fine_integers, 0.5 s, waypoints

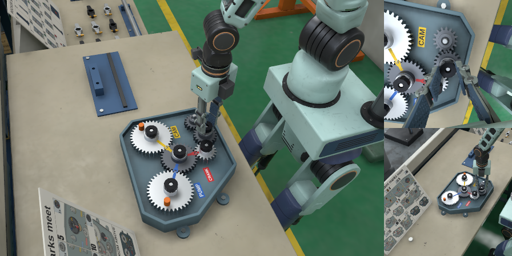R 298 -32 101, 0 -1 -100, -91 -42 0, 31. Base. Camera 605 551 828, -27 -60 -75, -94 34 7
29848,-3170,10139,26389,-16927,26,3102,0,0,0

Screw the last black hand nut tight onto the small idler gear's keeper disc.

29846,-3165,10141,26404,-16933,49,4633,3,1,0
